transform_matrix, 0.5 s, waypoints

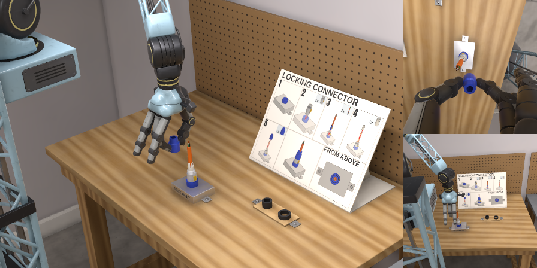R 425 -134 168, 0 1 -100, -100 2 0, 24, tips 0 -25 175, 30 103 173, 0 22 178, -30 108 171. Camera -576 -1513 1071, 55 69 -46, 75 -65 -8
matrix: -0.020 -1.000 -0.001 0.425 -1.000 0.020 0.014 -0.134 -0.014 0.002 -1.000 0.168; gripper: 0.024; thumb: 0.000 -0.025 0.175; index: 0.030 0.103 0.173; middle: 0.000 0.022 0.178; ring: -0.030 0.108 0.171

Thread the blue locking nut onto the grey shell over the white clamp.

matrix: -0.196 -0.981 -0.004 0.447 -0.981 0.196 0.007 -0.168 -0.006 0.005 -1.000 0.212; gripper: 0.010; thumb: 0.000 -0.012 0.171; index: 0.030 0.097 0.175; middle: 0.000 -0.001 0.169; ring: -0.030 0.109 0.170
